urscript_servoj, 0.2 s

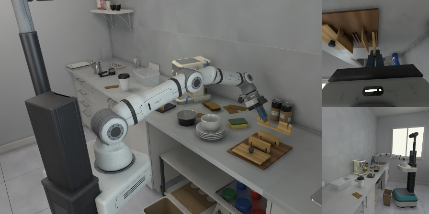R joints 22 72 38 -41 71 98, 721 -417 114, -17 -60 -78, 96 -27 0, 4. Torso joints 520. Base. Camera -544 -682 758, 74 53 -41, 56 -83 -6
servoj([0.3859, 1.2550, 0.6585, -0.7151, 1.2323, 1.7068])
rq_move(245)
set_torso([0.520])
set_base([0.000, 0.000, 0.0000])

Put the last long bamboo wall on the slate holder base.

servoj([0.3774, 1.0773, 0.9305, -0.6894, 1.0927, 1.6569])
rq_move(254)
